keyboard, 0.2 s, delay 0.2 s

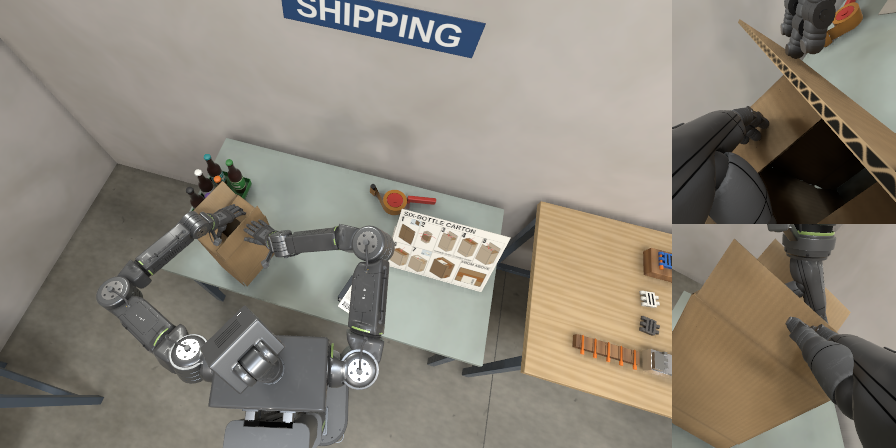R -245 1267 481, -5 100 4, -75 -6 66, 24, tips 47 87 63, 23 120 81, 3 128 87, -15 122 82, -33 103 71. L -381 1314 565, -1 100 -2, -60 -2 -80, 81, tips 9 31 89, 17 -110 90, 2 -107 92, -11 -111 88, -26 -105 69. Base. Camera 2370, 0 91 40, 100 0 0

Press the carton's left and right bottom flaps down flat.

R> a1 f17 x1 middle 1 0 -1 L> thumb 1 0 0 middle 1 -2 0
